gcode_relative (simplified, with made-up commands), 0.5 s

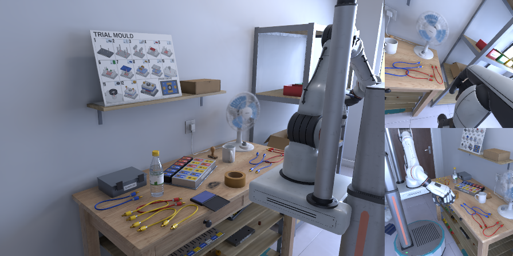R 145 -585 270, 11 1 -99, 82 -57 9, 36, tips 22 24 171, 23 102 161, 9 62 105, -14 57 94, -30 56 85. Base. Camera -303 1004 641, 66 -71 -25, -74 -68 0

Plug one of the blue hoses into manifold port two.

G91 G1 X68.1 Y-36.7 Z-13.6 A4.8 B-5.9 C-19.0 S14.9
M100 (thumb) 1.6 13.6 -9.1
M100 (index) 1.1 -8.6 -0.3
